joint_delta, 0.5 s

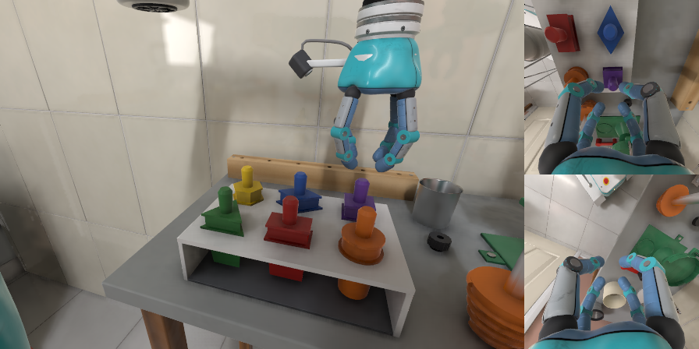R joints 95 59 -72 113 105 -90 64, 411 -178 228, 1 1 -100, 99 16 1, 32, tips 0 -23 123, 23 0 123, 0 23 123, -23 0 123. L joints 85 54 -72 108 -86 87 142, 437 170 151, 0 -2 -100, 34 94 -1, 33, tips 0 23 123, 23 0 123, 0 -23 123, -23 0 123. Torso joints 398. Base. Head 44 23. Camera 144 65 246, 66 64 -39, 70 -72 0

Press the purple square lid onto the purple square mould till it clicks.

R500500500500500500500501t500500499i500500500m500500500r500500500 L526522523536538526524501t500500499i500500500m500499500r500500500 B500500500 E500500
